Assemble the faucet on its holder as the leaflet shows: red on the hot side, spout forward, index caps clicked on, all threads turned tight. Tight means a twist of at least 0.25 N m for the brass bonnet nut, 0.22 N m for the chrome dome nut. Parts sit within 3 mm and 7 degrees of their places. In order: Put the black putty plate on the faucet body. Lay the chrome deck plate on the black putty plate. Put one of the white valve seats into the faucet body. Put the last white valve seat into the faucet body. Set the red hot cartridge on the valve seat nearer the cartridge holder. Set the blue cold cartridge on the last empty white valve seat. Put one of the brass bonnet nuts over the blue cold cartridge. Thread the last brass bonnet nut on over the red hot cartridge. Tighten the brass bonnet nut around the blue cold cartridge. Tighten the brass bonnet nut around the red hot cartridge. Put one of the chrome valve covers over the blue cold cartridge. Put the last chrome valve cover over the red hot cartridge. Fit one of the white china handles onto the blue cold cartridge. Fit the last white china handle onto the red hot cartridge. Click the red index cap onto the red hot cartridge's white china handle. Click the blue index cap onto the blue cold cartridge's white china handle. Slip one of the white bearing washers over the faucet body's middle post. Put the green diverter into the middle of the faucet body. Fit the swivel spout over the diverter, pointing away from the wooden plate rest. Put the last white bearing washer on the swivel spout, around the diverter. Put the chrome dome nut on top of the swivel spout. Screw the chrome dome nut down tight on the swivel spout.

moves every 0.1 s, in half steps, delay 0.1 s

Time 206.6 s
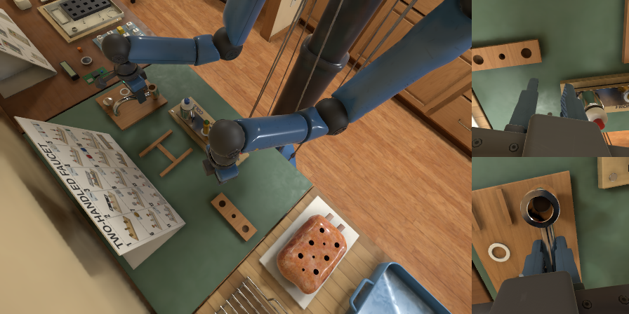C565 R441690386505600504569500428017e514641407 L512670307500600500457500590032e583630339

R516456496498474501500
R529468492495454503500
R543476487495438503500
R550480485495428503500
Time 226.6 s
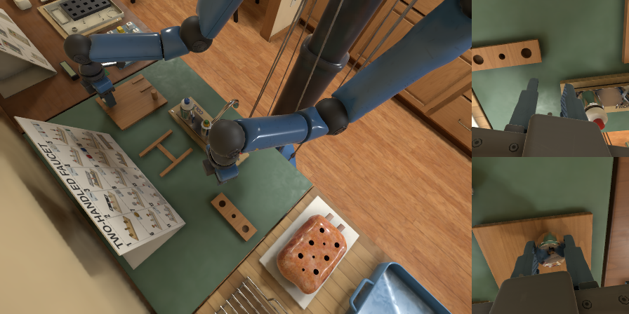C565 R415694383500600500421500561035e494634403 L512670307500600500457500590032e583630339

R573474479500420500500
R582478476499412502500
R582478476499412502500
R582478476500412500500
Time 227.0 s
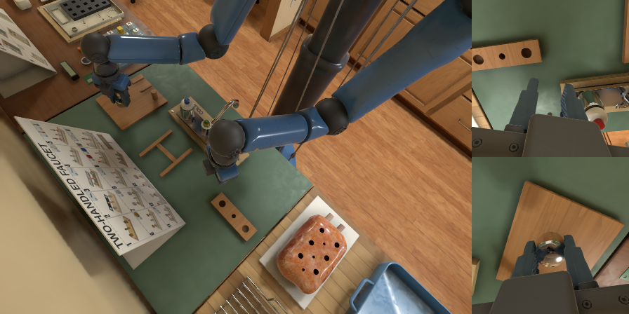C565 R431689378498600500400498505035e509640405 L512670307500600500457500590032e583630339

R582478476500410500500
R580478475500410500500
R580476475500412500500
R582476476499412502500
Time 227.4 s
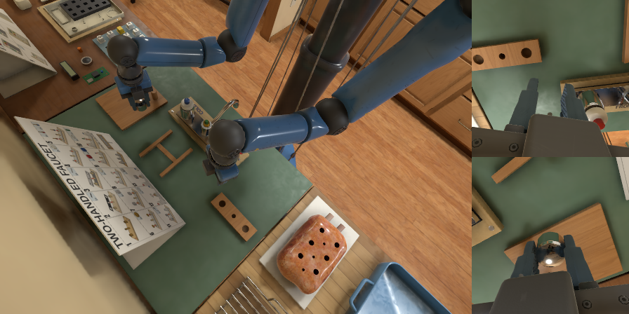C565 R449684372498600499419498441035e522642408 L512670307500600500457500590032e583630339

R582478476499410502500
R582480476499410502500
R581480473499410504500
R580480475499412504500
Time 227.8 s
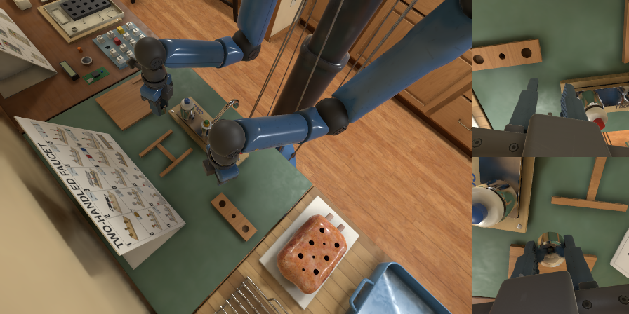C565 R467679367497600497475497403035e533643413 L512670307500600500457500590032e583630339

R580482475499412504500
R578482476501414504500
R571484477501422504500
R555488482499440502500
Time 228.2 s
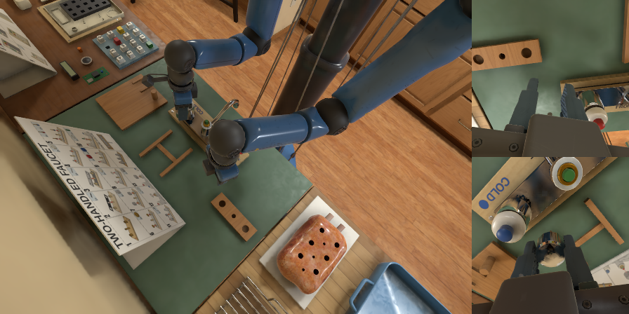C565 R484675362495600495540498408035e539643420 L512670307500600500457500590032e583630339

R537492488500460500500
R521494492500476500500
R509498496500486500500
R504498499500494500500
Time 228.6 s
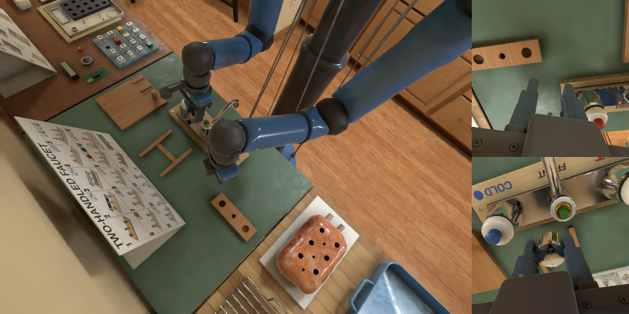C565 R492673359496600494564498423035e540643422 L512670307500600500457500590032e583630339

R502498499
hold
hold
R513500499
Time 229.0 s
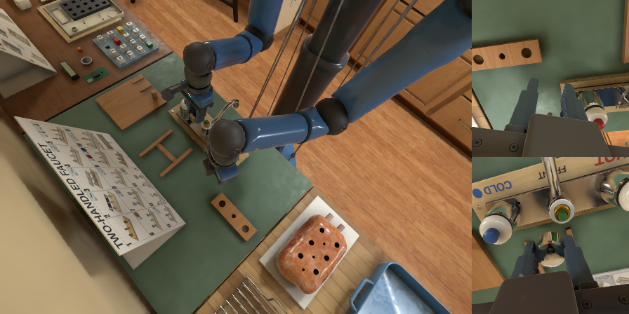C565 R492673359496600494565498424035e540643422 L512670307500600500457500590032e583630339

R525502501
R537508500503498497500
R541514501506498495500
R529520500507500496500
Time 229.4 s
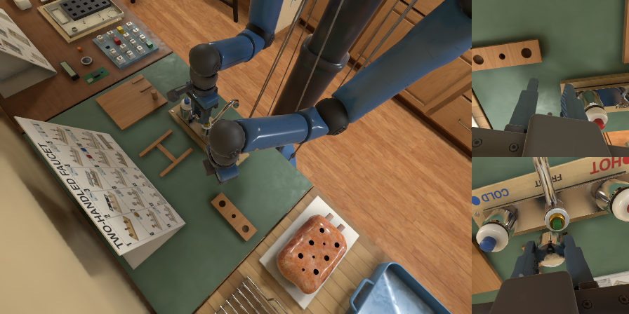C565 R498675359497600496565499424035e541642425 L512670307500600500457500590032e583630339

R513522499506500495500
R502518499504500495500
R500514500
R500508500
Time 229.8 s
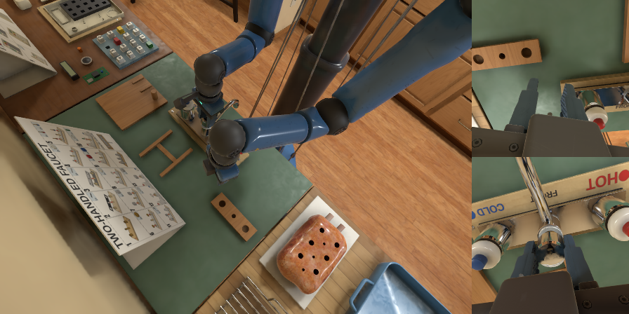C565 R501679359500600500565500424035e540642425 L512670307500600500457500590032e583630339

hold
hold
R501498502
R501494502500500500500
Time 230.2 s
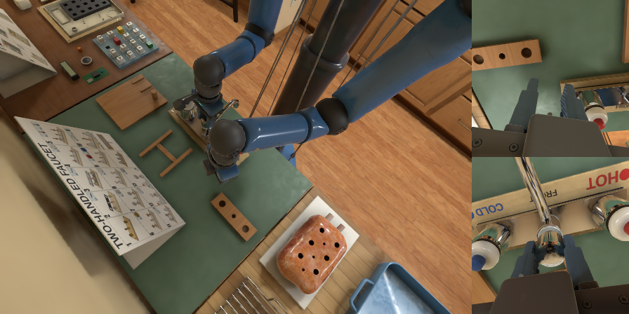C565 R501679359500600500565500424035e540643425 L512670307500600500457500590032e583630339

R502490501
R502490501499500502500
hold
R500496500
